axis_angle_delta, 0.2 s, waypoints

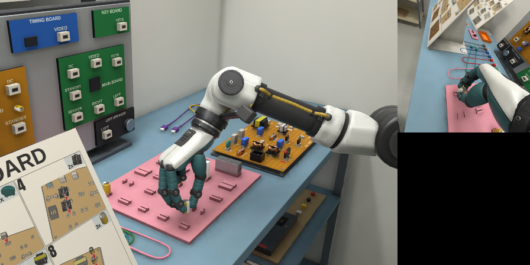R 563 -54 61, -12 17 -98, 79 61 1, 8, tips 15 34 124, 24 56 125, 6 58 125, -9 40 58, -21 40 53. Base. Camera 420 589 489, 17 -90 -40, -98 -20 3

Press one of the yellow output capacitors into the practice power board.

position: -1.9 -8.1 2.8; rotation: -0.03 0.02 -1.00 12.7; gripper: 0.0; thumb: 0.1 1.3 -0.4; index: -0.1 -0.7 -0.3; middle: 0.0 -0.7 -0.3; ring: -0.1 0.1 -0.2; little: 0.0 0.1 -0.2
base: 0.0 0.0 0.0
